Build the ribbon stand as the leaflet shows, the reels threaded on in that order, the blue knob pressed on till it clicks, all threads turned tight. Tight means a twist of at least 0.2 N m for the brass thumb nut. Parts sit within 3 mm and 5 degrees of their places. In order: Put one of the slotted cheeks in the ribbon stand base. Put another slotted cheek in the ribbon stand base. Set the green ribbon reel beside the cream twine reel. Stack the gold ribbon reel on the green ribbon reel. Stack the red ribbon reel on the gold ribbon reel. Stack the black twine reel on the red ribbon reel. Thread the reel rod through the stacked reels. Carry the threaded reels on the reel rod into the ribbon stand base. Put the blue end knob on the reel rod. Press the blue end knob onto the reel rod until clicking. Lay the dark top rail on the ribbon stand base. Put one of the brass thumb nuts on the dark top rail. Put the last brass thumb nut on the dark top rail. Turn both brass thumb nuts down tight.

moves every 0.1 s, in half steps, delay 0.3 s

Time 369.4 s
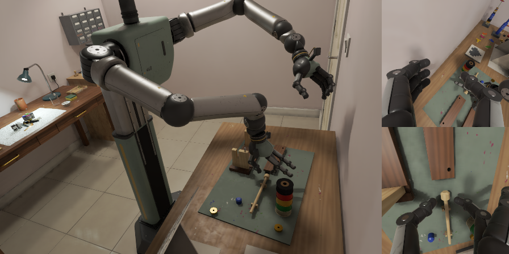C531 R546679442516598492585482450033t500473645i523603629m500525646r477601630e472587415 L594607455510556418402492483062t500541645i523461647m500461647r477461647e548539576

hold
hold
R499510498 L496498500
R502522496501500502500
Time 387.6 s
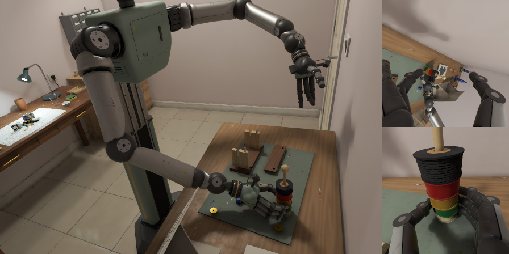C531 R549681401592530476475501403047t500469644i523530646m500534646r477531646e421613415 L594607455509556418518418446088t500557645i523398629m500451647r477397629e549546577

R485450530487494513500t500520494i500491498e478476460 L496496500494444583500t500491499m500512500
R475460548480492521500e479476466 L497496499493442586500t500491499m500512500
R470466558476490526500e482478474 L498496501493442586500t500491500m500505500
R470466558474488527500e488480477 L497498502495442585500t500491500m500505500
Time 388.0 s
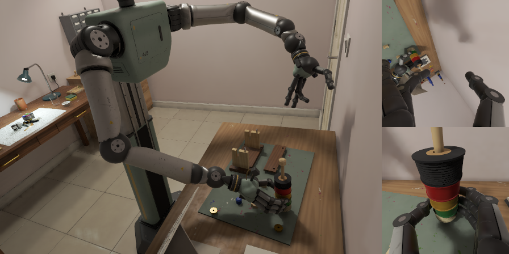C531 R548673401592531476475499403047t500468644i523529646m500533647r477530646e417611410 L594607455510556418575442469069t500550645i523398629m500463647r477397629e549550578

R470470558474488527500e496484481 L497498502494444583500t500490500
R470470558474490527500e503488486 L498498501494442583500t500489500
R471468557476490526500e508490490 L498498501495442585500t500495500
R472468559476490526500e516492495 L498498501493442586500t500495499i500501502m500510498r500502502
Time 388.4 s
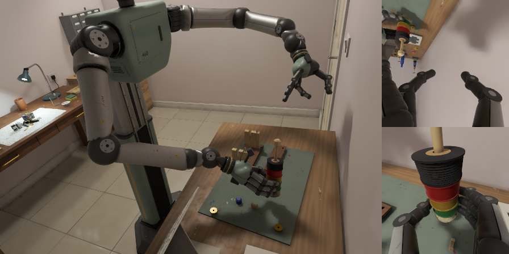C531 R542666413587543476484478404047t500468644i523529646m500533647r477530646e412606404 L594607455509556418599500512050t500541645i523398629m500472647r477397629e548556578

R472468559474490527500e522496498 L498496501492444584500t500499500i500499500m500501500r500500501
R472468559474490527500e531498500 L498500504495448580500t500496500m500499500
R472470559476490526500e540494501 L490510515497466558500t500496500
R474468558475490524500 L482524532500486531500t500498500m500501500
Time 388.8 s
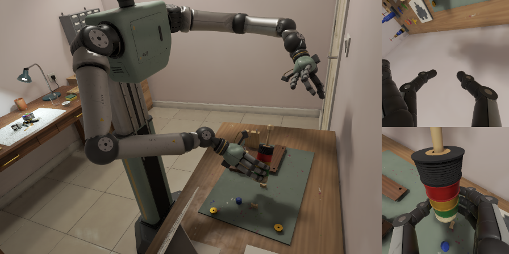C531 R535660425579555473498458409047t500468644i523529646m500533647r477530646e413603401 L594607455510556418566558548038t500532645i523398629m500476646r477398629e547562578

R473468560473490525500 L474540553499494526500t500492498i500502501m500513496r500501501
R473470560474490527500 L469550565500494531500t500499500i500499499m500499500r500498498
R477474563475490529500 L463556571499494533500t500499500i500497497
R480478563474492527500 L463556571500492535500t500501501i500496496
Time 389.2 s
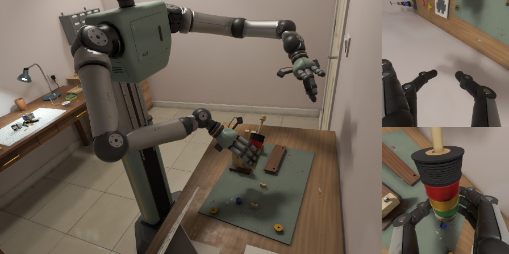C531 R529654437569564467515443420047t500468644i523529646m500533647r477530646e422601401 L592610458507557418521580557035t500529645i523398630m500476646r477399631e545567580

R488486566474492527500 L463560574500492535500i500496496
R498494567476490526500 L463558571498494536500r500497497
R507504570477490528500 L463560571498494536500
R514510571476490526500 L463558571500494535500
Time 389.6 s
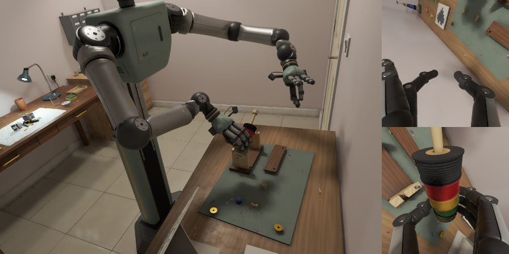C531 R523649450558570459533433434047t500468644i523529646m500533647r477530646e442593402 L585622473498556417497582556032t500527644i523400631m500477646r477399631e540573591

R516516570476492526500 L463558571500494535500
R518516564479492524500 L462558569500494535500
R512520547485494518500 L462558569500494535500
R506522525492496510500 L462558569500492535500
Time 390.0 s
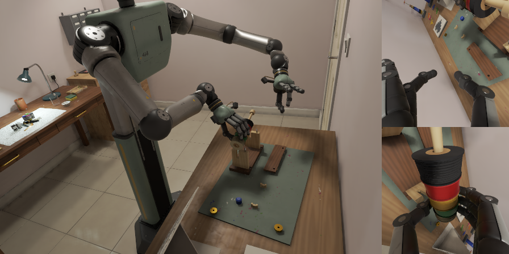C531 R524650465547572449552430450047t500468644i523529646m500533647r477530646e455598417 L577636488487553416472579554034t500527645i523400632m500475646r477399631e534577602

R501514509 L462560569501492537500
L461560568498494536500
L461560568498494536500
R497500499 L463560567500494535500
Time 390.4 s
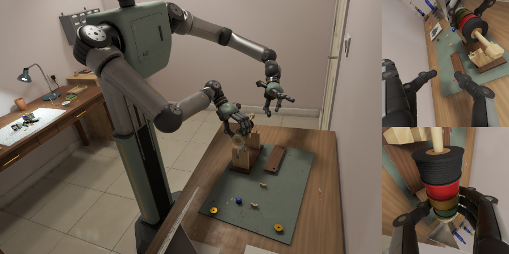C531 R527655475540571442563433462047t500468644i523529646m500533647r477530646e460602432 L568649504479548415449569551034t500527645i523400632m500475646r477399631e528581608

L463558562502494534500
R497498499 L463554548500494531500
L469540514500496519500
L476522484500498507500
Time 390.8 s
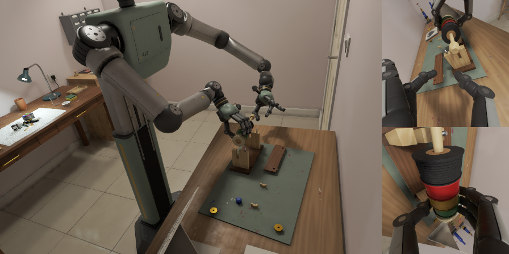C531 R527656476540571442564433462047t500468644i523529646m500533647r477530646e460602433 L559664521470539413428551547034t500527645i523400632m500475646r477399631e523586610

L486508480
hold
hold
hold
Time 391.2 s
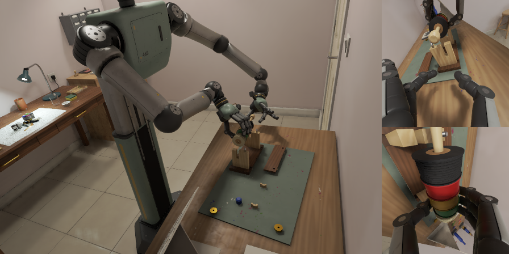C531 R527655476540571442564433462047t500468644i523529646m500533647r477530646e460602432 L554671524468534412421542545034t500527645i523400632m500475646r477399631e522590607

hold
hold
hold
hold
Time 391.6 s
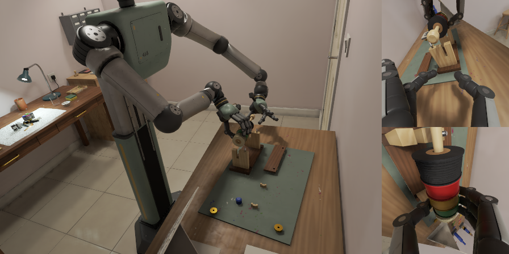C531 R527655476540571442564433462047t500468644i523529646m500533647r477530646e460602432 L553672523469534412421542545034t500527645i523400632m500475646r477399631e522591607

R497502499497502502500
R498506501493506504500
R497516502495506503500
R497524502497502502500
R497530499
R497528499
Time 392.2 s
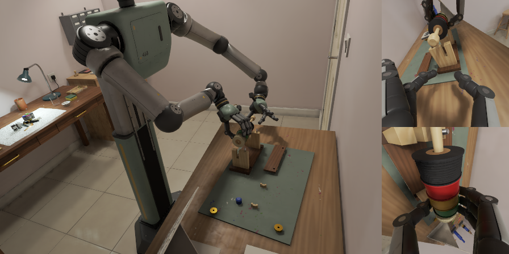C531 R527656475537570439564433462047t500468644i523529646m500533647r477530646e461603435 L553672522469535412421542545034t500527645i523400632m500475646r477399631e522590607

R497524499
R497518499i500490497r500490498
R497508499
R497502499
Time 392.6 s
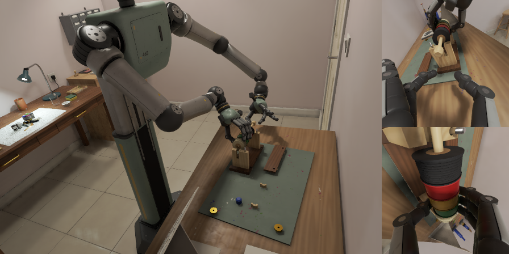C531 R527663476536569438564433463047t500468644i523529646m500533647r477530646e460605437 L553672523469535412421542545034t500527645i523400632m500475646r477399631e522590607

hold
hold
R497508499 L492502486
R498518501 L487508475
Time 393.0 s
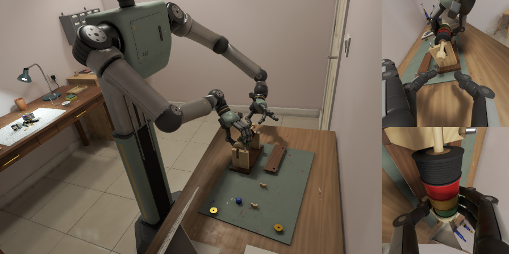C531 R527666476536569438564433463047t500468644i523529646m500532647r477530646e460605438 L553672523469535412421542545034t500527645i523400632m500475646r477399631e522590607

R498522501 L483510468
R497524499 L485510467
R495522499 L485508472
R495516499 L488506477
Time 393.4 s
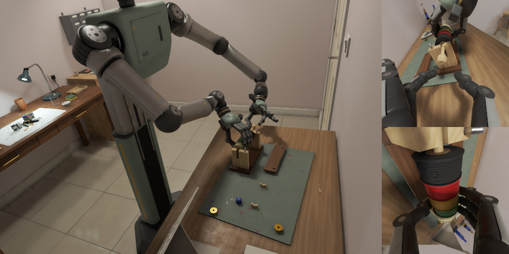C531 R528668476536569438564433463047t500468644i523529646m500532647r477530646e459607440 L552673519469535412421542545034t500527645i523400632m500475646r477399631e522593605

R497508499 L492502486
L495498496
hold
L497498499
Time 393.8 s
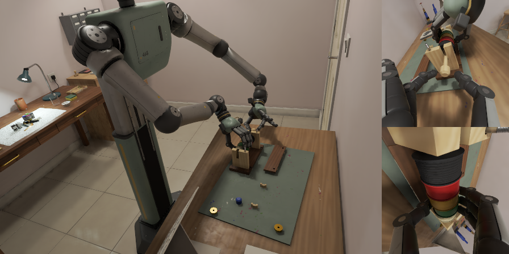C531 R527673475536569438564433463047t500468644i523529646m500532647r477530646e458608441 L550675514468535412421542545034t500527645i523400632m500475646r477399631e521595603

hold
R497498499 Lt500498500i500497497m500501500r500498498
R496500498 L495500496t500495500m500504500
L494502494t500492500m500508500
L493500497t500493500
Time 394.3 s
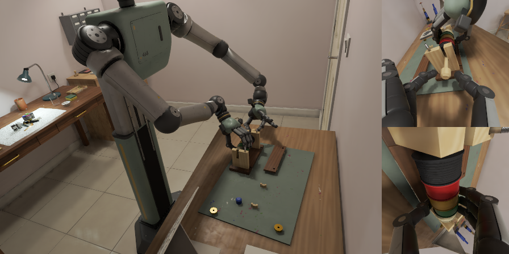C531 R527673475536569438564433463047t500468644i523529646m500532647r477530646e458608441 L550675513469535412421542545034t500527645i523400632m500475646r477399631e521595603

R497498499 Lt500494499i500497498m500508498r500498498
Lt500499500i500496497m500500501r500497497
Lt500498499m500503499
Lt500490497i500501500m500514495r500499499
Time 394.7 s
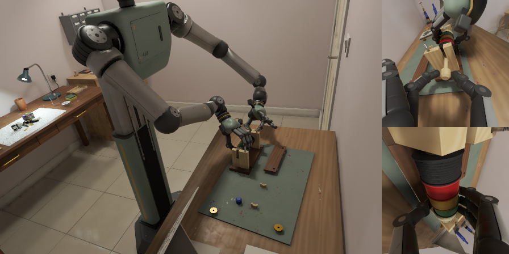C531 R527674475536569438564433463047t500468644i523529646m500532647r477530646e458608441 L549676512468535412421542545020t500520645i523401632m500482646r477400632e521595602

Lt500483493i500504504m500526488r500502502
Lt500480491i500507505m500530485r500505504
Li500506505r500506505
Rt500515497i500493498m500488498r500493499 L497498499t500480491i500506505r500506504
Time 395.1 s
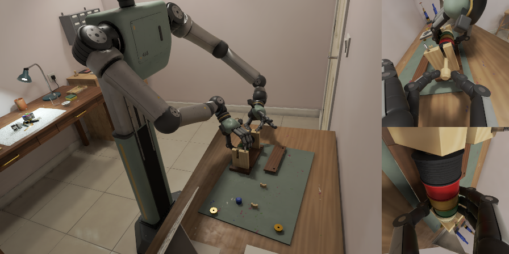C531 R527674475536569438564433463047t500468644i523529646m500532647r477530646e458608441 L549676512469535412421542545017t500519645i523401632m500484646r477401633e521595603

Rt500505499i500498499m500496499r500498499 L494498494i500507504r500505504
Rt500499500i500501500m500501500r500501500 L492498491i500505503e503498498
R497498499 L488498488
Ri500501500m500501500r500501500 L488498488
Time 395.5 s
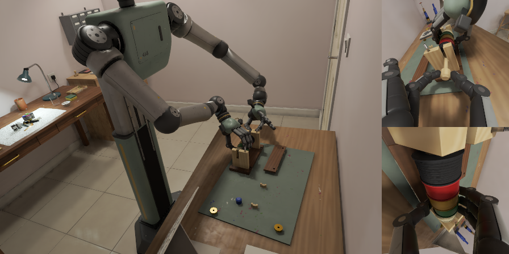C531 R527674475536569438564433463047t500468645i523529646m500533647r477530646e458608441 L549676512469535412421542545015t500518644i523407637m500484646r477409639e521595603

Rt500500499i500501500m500501500r500501500 L493498492
Rt500498500i500503500m500503500r500503500 L494498494
Rt500493500i500508500m500506500r500507500 Lr500501501
Rt500490500i500510500m500507500r500509500
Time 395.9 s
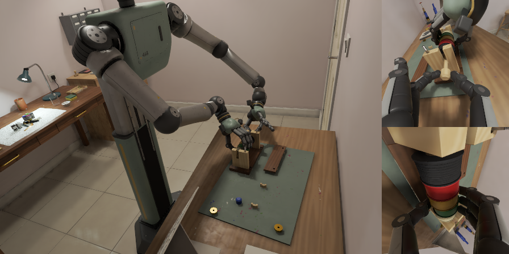C531 R527674475536569438564433463051t500465645i523530646m500534647r477531646e458608441 L548676510469535412421542544015t500518644i523416643m500484646r477410640e521595603

Rt500493500m500505500
Rm500502500
R497496499t500499500 Lt500485494i500496497m500523490
R492488507 Lt500495498i500499499m500508497
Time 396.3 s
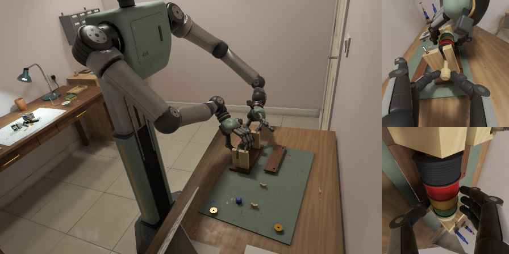C531 R527674475536569438564433463063t500459645i523538646m500540647r477538646e458608441 L548676510469535412421542544015t500518644i523416643m500484646r477412640e521596603

R488480514 Lt500501500i500499500m500500501
R489478516 Lm500499500
R491478512 Lt500501500
R494486506 Lt500501500m500500499
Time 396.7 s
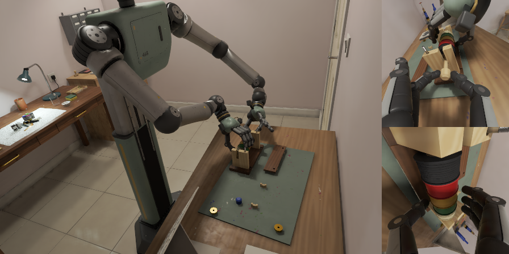C531 R526672477536570438564433462065t500457645i523541646m500541647r477541646e458607441 L548676510469535412421542544017t500518644i523419645m500483646r477413641e521596603

Lt500503500i500496498m500497500r500496498
Lt500506500i500492495m500494500r500493495
L498496501t500506500i500491494m500494500r500490493
L503496510t500504500i500488491m500496500r500489492
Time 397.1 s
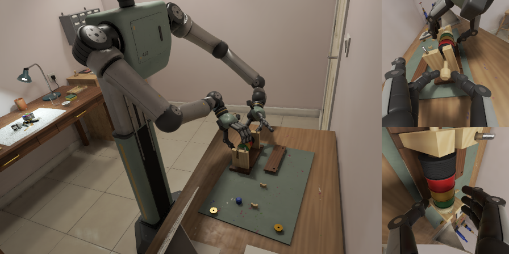C531 R525669478536570438564433463065t500457645i523541646m500541647r477541646e459607441 L548676510469535412421542545020t500520644i523416643m500482646r477413641e521596603

L510498520i500491493
L512500523i500495496r500495496
L512498521i500496497r500496497
L506498510i500496497
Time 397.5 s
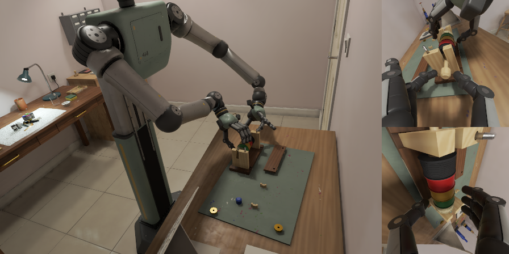C531 R525669478536570438564433463065t500457645i523541646m500541647r477541646e459607441 L549676511469534412421542545031t500525644i523405636m500476646r477402634e521595603

L500498504
Li500496496r500499499
hold
Ri500501501r500501501 Li500496496
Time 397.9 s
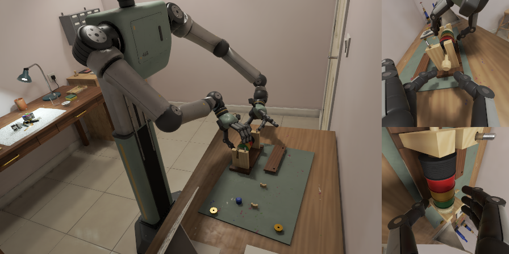C531 R525669478536570438564433463065t500457645i523541646m500541647r477541646e459607441 L551676515469535412421542545032t500526644i523401633m500476646r477398630e522594603

Rt500495502i500510502m500505501r500510502 Li500497498
Rt500486503i500529500m500516502r500529500
Rt500477502i500544493m500526501r500544493 Li500496496
Rt500474500i500545486m500527499r500545486 Li500498498
Ri500530486m500519498r500530486
Ri500515491r500516490
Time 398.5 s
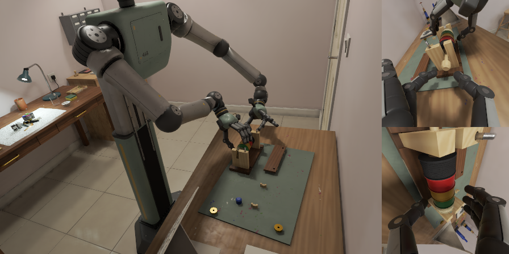C531 R525669478536570438564433463075t500453646i523551648m500546648r477551648e459607441 L551676515469535412421542545032t500526644i523400631m500476646r477398629e522594603

Rt500492498i500510493r500509493
Rt500496498i500507495r500506496
R496498498t500499499i500505496m500498500r500505496 Lt500499500m500501500
R495492491498496504500t500505499m500495500 Lt500496500m500504500
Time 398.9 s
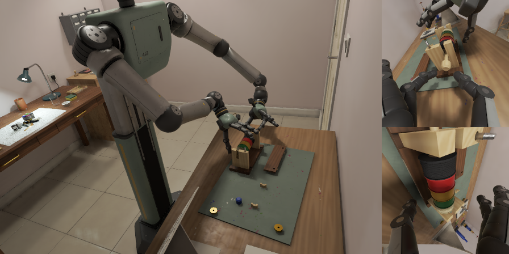C531 R525669478536569438564433463126t500428646i523596634m500574647r477596634e459607441 L551676515469535412421542545032t500526644i523398629m500476646r477398629e522594603

R491486482497492507500t500508500m500492500
R490482471496486509500t500510500m500490500r500502498 Lm500504500
R487480463495480510500t500510499m500490499 Lt500496500m500504500
R485478460494478513500t500509499m500490499 Lm500504500
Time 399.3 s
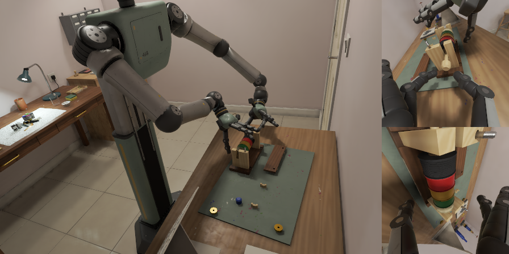C531 R525668477536569438566434465124t500428645i523602629m500570647r477600632e459606438 L551676515469535412421542545028t500524644i523398629m500478646r477398629e522594603

R484480458493476516500t500507499m500490499 Lt500496500m500504500
R484484458493476516500t500506500m500489500 Lt500496500m500504500
R485486460492476514500t500506500m500489500 Lm500504500
R485490460492476514500t500507500m500488500 Lt500496500m500504500
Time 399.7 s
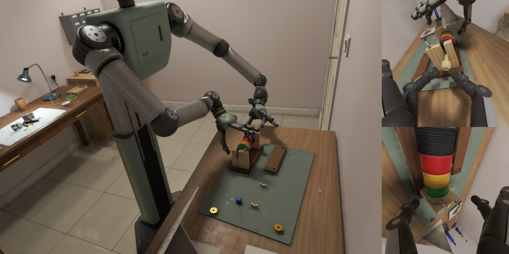C531 R523664471539570440575438476102t500439645i523603629m500559647r477599632e456605430 L551676515469535412421542545021t500520644i523398629m500482646r477398629e522594603

R482494459495476515500t500508500m500488500 Lm500504500
R482496459495476515500t500509500m500488500 Lt500496500m500504500
R484496458493476516500t500509500m500488500 Lm500504500
R486496457493476516500t500509500m500488500 Lt500496500m500504500
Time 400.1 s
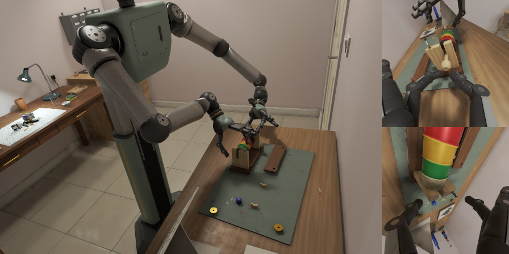C531 R521662462542571444584446494083t500445645i523603629m500546646r477599632e450603420 L551676515469535412421542545013t500517644i523398629m500486646r477398629e522594603

R485500460495476515500t500509500m500490500 Lm500504500
R484500461494476513500t500509500m500495500 Lt500496500m500504500
R484498458494476513500t500509500m500496500 Lm500504500
R484498458495476515500t500510500 Lt500496500
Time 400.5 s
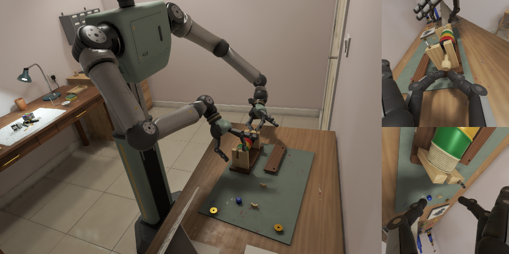C531 R518661453543574448589457513060t500454645i523603629m500532646r477600632e440603411 L551676515469535412421542545005t500513644i523398629m500491646r477398629e522594603

R485498460495476515500t500512500 Lt500496501
R485500460495476515500t500503499m500495499 Lm500502500
R485500460495476515500t500508498i500498502m500485496r500501499 Lt500496498i500501501m500509496r500501501
R484506458492476514500t500502500i500500499m500501500r500503497 Lt500497498i500506505m500508497r500505504
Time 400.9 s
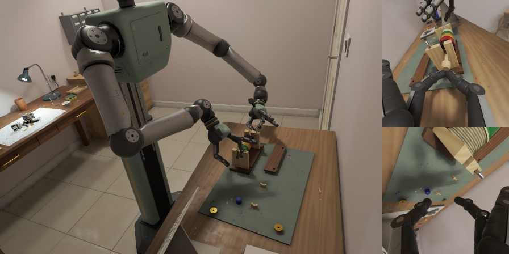C531 R515661444544576453589468531044t500464645i523603629m500526646r477600632e428604406 L551676515469535412421542545000t500510644i523398629m500494647r477398629e522594603

R484514458492476514500t500502500m500501501 Lt500497498r500506505
R484524458493476516500t500502501m500508502r500503497 Li500506505r500506505
R485534460495476515500i500504496 Li500506504r500506504
R484542458494476513500i500504496r500503498 Li500505504m500506498r500505503
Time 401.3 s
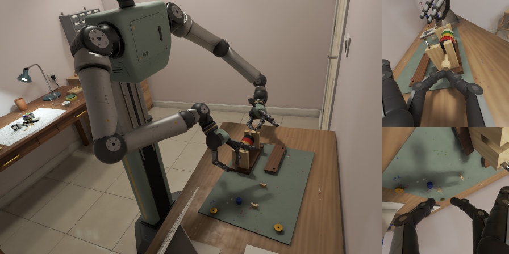C531 R513662435543579457585480549028t500471644i523601630m500517644r477599633e416607405 L551676515469535412421542545000t500508645i523399630m500495647r477399630e522594603

R484548458494478513500 Li500504503r500504503
R492550460494482513500r500504496 Lt500497498r500502502
R499550468496486509500 Lm500505497
R506538475498492504500
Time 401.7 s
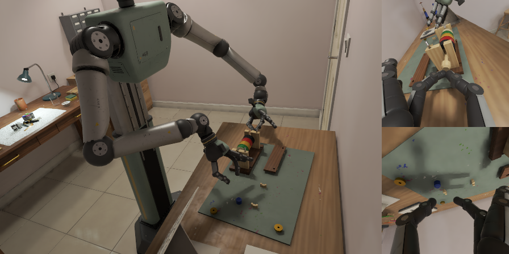C531 R510669426542582461576492565033t500473645i523599632m500524646r477599633e406609407 L551676515469535412421542545000t500509645i523406636m500495647r477407636e522594603

R505526485i500504496 L497498499t500497499r500500499
R504512495500498500500 Li500501500r500499499
Lt500498499r500500499
Ri500504496 Lr500501500
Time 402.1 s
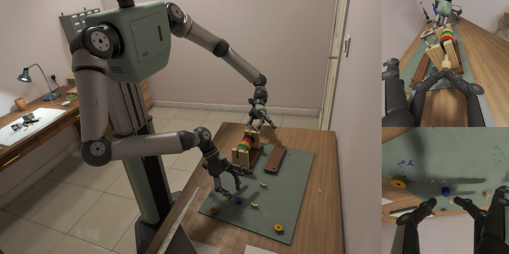C531 R510680418540583462569500572033t500473645i523599632m500525646r477602629e406608406 L551676515469535412421542545000t500509645i523408638m500495647r477408638e522594603

Lr500501501
R499502498 Lm500504498
R504510495i500504496
R508520493
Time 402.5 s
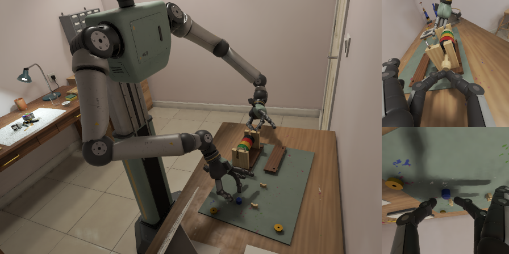C531 R511681418540584462568500573033t500473645i523599633m500525646r477602629e407608406 L551676515469535412421542545000t500509645i523409638m500495646r477409638e522594603

R509522492
R508518493i500504496
R502510496
R498502497
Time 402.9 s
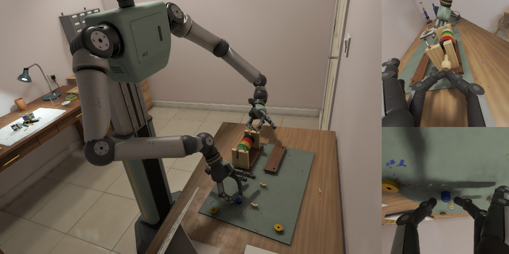C531 R512685417540584462568500573033t500473645i523598633m500525646r477602629e408608406 L551676515469535412421542545000t500509645i523409638m500495646r477409638e522594603

hold
Ri500504496
Rt500502500i500505496m500499500 L497498499t500498499
Rt500506500m500495500 L494498494
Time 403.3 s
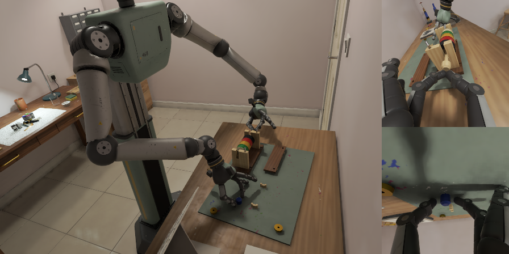C531 R513687416540584462568500573033t500473645i523598633m500525646r477602629e410609407 L551676515469535412421542545000t500509645i523409638m500495646r477409638e522594603

Rt500509500m500492500 L490498487
Rt500511500m500489500 L488496484
Rt500503499m500496499r500500501 L488496484
Rt500511496i500499501m500484494r500497503 L489498486m500503499
Rt500519491i500496503m500472485r500494505 L489498486t500498499
